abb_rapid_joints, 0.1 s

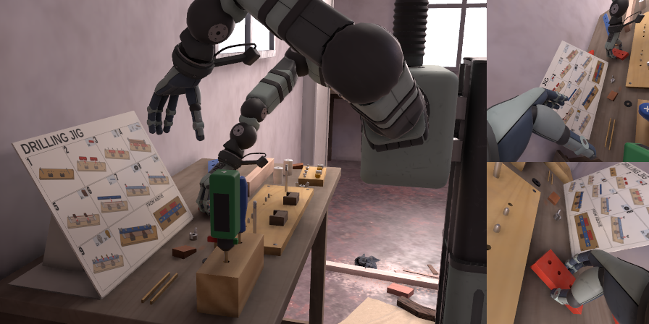R joints 110 30 47 109 21 7 -68, 487 -63 15, -1 -1 -100, 62 78 -2, 34, tips 13 16 104, 20 63 105, 5 63 105, -9 34 51. L joints 166 73 50 114 76 -25 -74, 413 324 285, -1 0 -100, -86 51 1, 81, tips 13 10 103, 18 -89 104, 3 -89 105, -11 -90 102. Torso joints 714. Base. Camera 85 1099 432, 27 -94 -23, -96 -27 0
T_ROB_R: MoveAbsJ [110.2,29.9,46.9,108.6,20.5,7.5,-67.8], vmax, fine, tool0;
T_ROB_R: g_MoveTo 34.1;
T_ROB_R: Set_thumb [13.0,16.0,104.3];
T_ROB_R: Set_index [20.1,62.7,105.3];
T_ROB_R: Set_middle [4.8,62.7,104.8];
T_ROB_R: Set_ring [-8.6,33.6,50.5];
T_ROB_L: MoveAbsJ [166.3,72.9,50.4,113.9,76.0,-25.5,-74.4], vmax, fine, tool0;
T_ROB_L: g_MoveTo 80.6;
T_ROB_L: Set_thumb [12.6,10.3,103.3];
T_ROB_L: Set_index [17.7,-89.0,104.3];
T_ROB_L: Set_middle [3.4,-89.5,105.3];
T_ROB_L: Set_ring [-10.6,-90.1,102.1];
Set_torso [714.3];
Set_base [0.0,0.0,0.0];

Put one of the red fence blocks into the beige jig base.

T_ROB_R: MoveAbsJ [112.3,29.9,47.6,110.7,22.8,9.3,-63.2], vmax, fine, tool0;
T_ROB_R: g_MoveTo 19.5;
T_ROB_R: Set_thumb [15.0,43.5,95.8];
T_ROB_R: Set_index [18.1,48.2,102.3];
T_ROB_R: Set_middle [4.9,48.2,100.8];
T_ROB_R: Set_ring [-8.6,34.1,49.1];
T_ROB_L: MoveAbsJ [166.3,72.9,50.4,114.0,76.1,-25.5,-74.4], vmax, fine, tool0;
